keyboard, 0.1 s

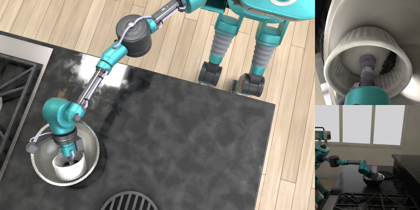R -240 1021 104, 10 65 -76, -63 63 45, 0. Camera 1060, 0 96 28, 100 0 0

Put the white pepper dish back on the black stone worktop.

> f1 i1
